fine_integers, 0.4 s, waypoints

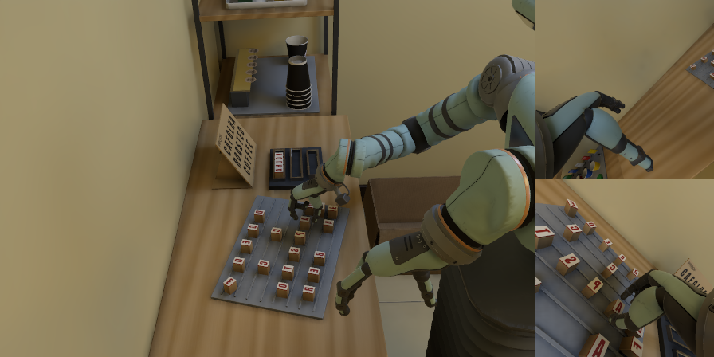R 479 -203 42, 1 1 -100, 97 -25 0, 18, tips 12 18 104, 12 60 106, 6 36 62. L 392 325 391, 0 0 -100, -100 0 0, 81, tips 13 10 103, 18 -89 104, 3 -89 105. Base. Camera 491 738 903, 6 -78 -62, -100 -3 -6
47891,-20313,4231,-24814,-19216,-183,1810,1223,1779,10444,1250,6049,10573,569,3649,6174,39162,32499,39137,22198,-22207,3,8060,1268,1031,10332,1784,-8900,10427,342,-8949,10526,0,0,0

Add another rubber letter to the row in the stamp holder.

47856,-20283,3483,-24816,-19216,-191,1838,1192,1708,10444,1244,6104,10573,568,3653,6120,39164,32485,39140,22199,-22208,14,8060,1267,1030,10332,1784,-8900,10427,341,-8949,10526,-2,14,3
